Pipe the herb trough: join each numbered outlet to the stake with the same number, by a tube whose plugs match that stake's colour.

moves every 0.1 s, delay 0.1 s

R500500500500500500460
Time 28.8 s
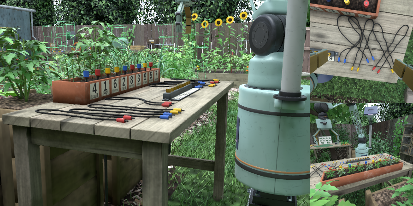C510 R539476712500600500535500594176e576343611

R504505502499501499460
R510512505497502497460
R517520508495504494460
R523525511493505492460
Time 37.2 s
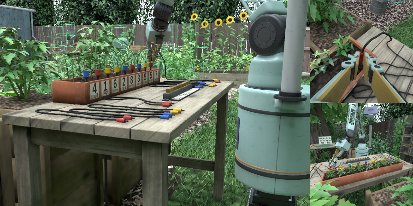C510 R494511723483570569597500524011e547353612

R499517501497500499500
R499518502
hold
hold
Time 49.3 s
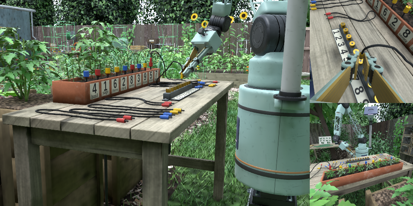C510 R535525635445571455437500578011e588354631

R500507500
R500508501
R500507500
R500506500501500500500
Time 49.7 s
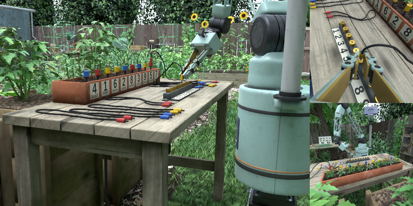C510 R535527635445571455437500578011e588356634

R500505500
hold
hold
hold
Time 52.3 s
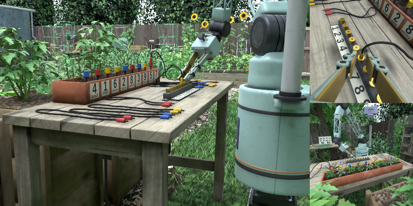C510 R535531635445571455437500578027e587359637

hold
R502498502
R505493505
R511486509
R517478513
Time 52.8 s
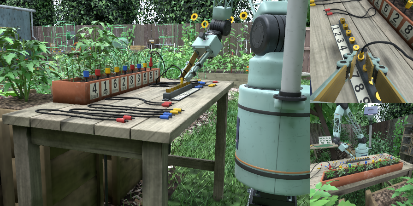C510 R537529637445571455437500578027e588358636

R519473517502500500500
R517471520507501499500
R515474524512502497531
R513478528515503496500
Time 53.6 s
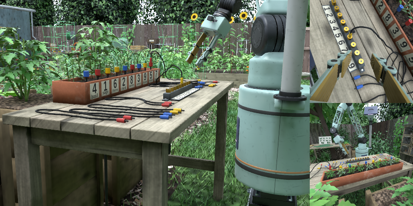C510 R550511662448585487443477579058e598340609

R510501545519506493500
R510502546519506492500
R509504547518505491500
R509504548518505489500
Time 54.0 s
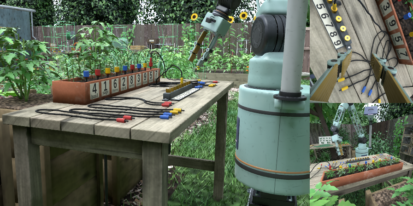C510 R554512679456589510445464576058e598338606

R509505549518506488500
R509504549517505487500
R509504549515504485500
R508504548514504484500
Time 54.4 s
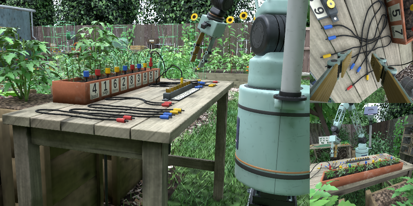C510 R558514700472590532443457570058e593339607

R507504546513503484500
R507504544512502483500
R505503543511501482500
R504506540509501481500
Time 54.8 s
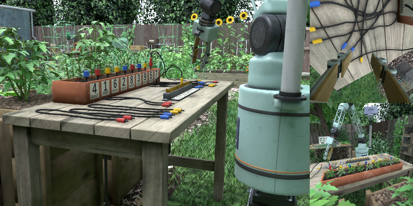C510 R562517719493588548435460564058e585344615

R504510536507502480500
R504513532506502480500
R503515527505502480500
R503518522504503480500
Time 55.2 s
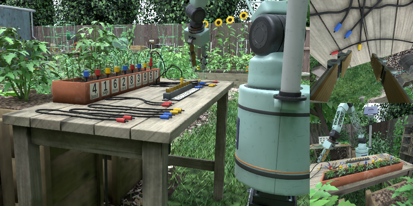C510 R564523736520581555426476562058e570356628

R501520517502503481500
R501520512501502483500
R501519507500502486500
R501517504500502488500
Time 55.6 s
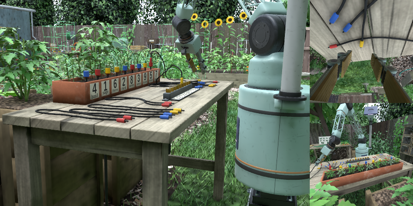C510 R565531741540574554424494565058e557368639

R500512502500501492500
R500505501500500496500
hold
hold
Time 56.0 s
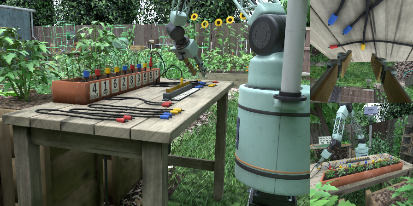C510 R565534742546571553424500566058e553373642

hold
R500508500500500500461
R500515501500499500500
R500518502
R501515500500499500500
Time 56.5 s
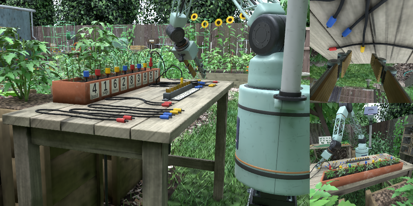C510 R565538742546571553424500565049e551376645

R500512500
R500507500
R500503500
hold
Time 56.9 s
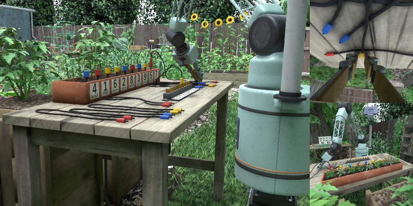C510 R565542742546571554424500565019e551378646

R500502500500499500481
hold
hold
R500502500
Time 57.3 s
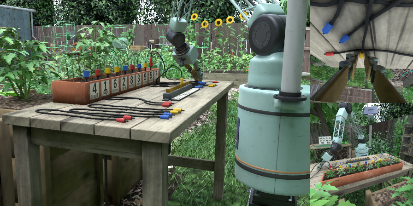C510 R565542742546571554423501564018e551378646

hold
hold
hold
hold
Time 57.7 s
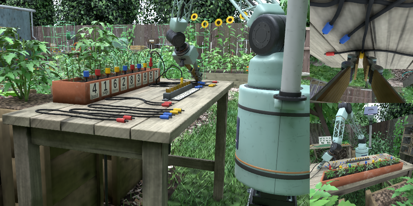C510 R565542742546571554423501564011e551378646

R498489499502500502500
R496475497503500505500
R493463492503499507500
R490460487502499508500
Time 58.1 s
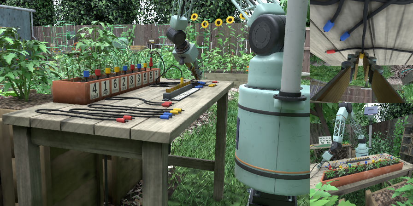C510 R564537742543570556423496564011e552374643

R485460479502498510500
R480462472502498511500
R477467465500498512500
R474473461499498513500
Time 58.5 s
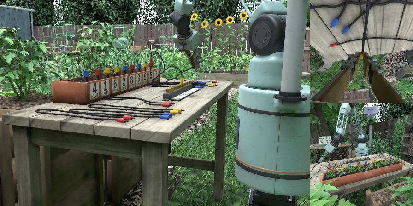C510 R558520733531573561423482561011e559357626

R473478458497498515500
R471483457496498515500
R471486456495498516500
R471489455494498516500
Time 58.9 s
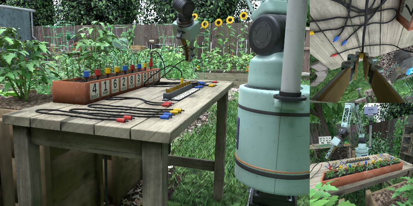C510 R545508713512579560427466559011e566342603

R471491454492498516500
R469492454492498516500
R469494454491498516500
R469494454490498516500
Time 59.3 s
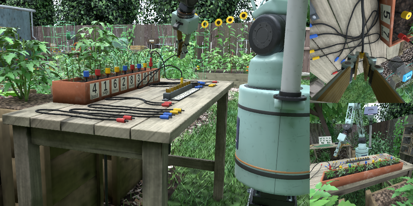C510 R532504693492584554435455561011e572334589

R469495455489498516500
R468496455489498515500
R467496455488498515500
R467497455487498515500
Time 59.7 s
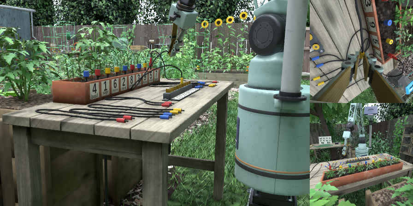C510 R520500676476587544443451566011e576331581

R466495457486497514500
R465495457486496514500
R464495458485496513500
R462494460485496512500
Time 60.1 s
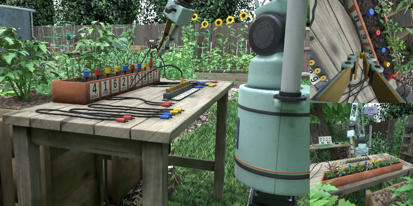C510 R503498654457586526452453574011e577329574

R461495460484495511500
R459494462483495511500
R458495464483495510500
R457497464483494508500
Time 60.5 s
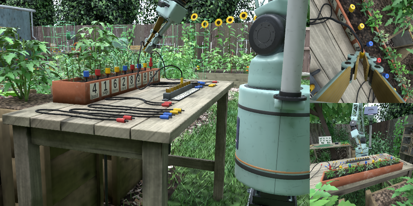C510 R489495639445583508454462580011e575329575

R456499465483495507500
R456502467483495506500
R455506469484494505500
R457511471485494504500
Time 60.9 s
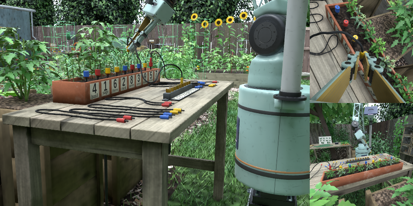C510 R470495623440579485451478584011e565333581

R461517475486496502500
R469521481488497502500
R479523488490497501500
R490521495492498500500
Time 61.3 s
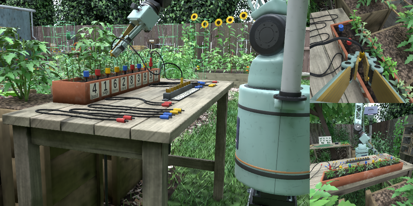C510 R454501612441573467445494583011e550342592

R496513499
hold
hold
hold
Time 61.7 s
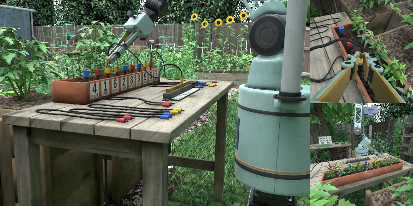C510 R451507610441570460444500583011e544347598

R500504500
R500507500
R500508500
R500507500
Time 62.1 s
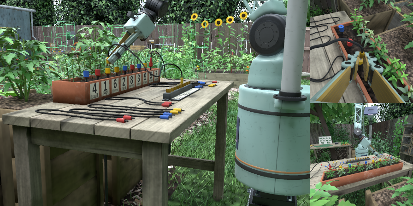C510 R451509610441571460444500583011e542348600

R500506500
R500505500500500499500
R500503500
hold
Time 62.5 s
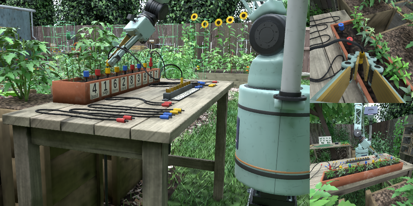C510 R451511610441570460444500583011e541349601

hold
R500506500
R500510500
R499513500501500498500
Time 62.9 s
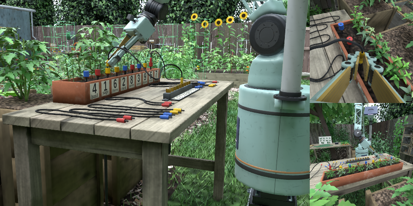C510 R451511610441571460444500583011e541349601

R498516499
R498516499502500496500
hold
hold
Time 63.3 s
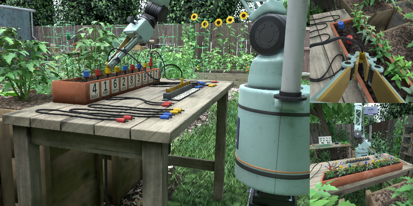C510 R451513610441570460443500582011e540351602

hold
hold
hold
hold
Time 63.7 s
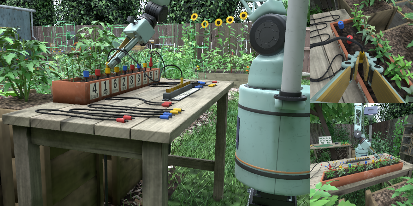C510 R451513610441570460443500583011e540351602

hold
hold
hold
R500507500
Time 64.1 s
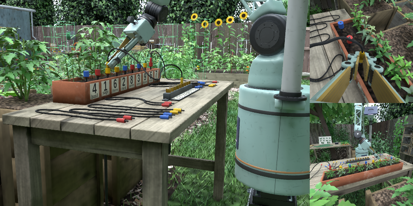C510 R451513610441570460444500583011e540351602

R501503501501501499500
R501501501
R501500501500500499500
hold
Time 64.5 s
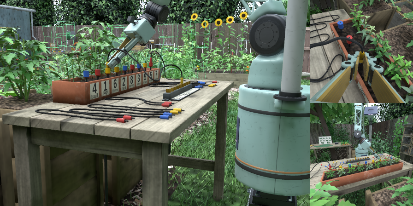C510 R451513610442571460444500583011e540351602

R501499501
hold
hold
R501499501500500500516
hold
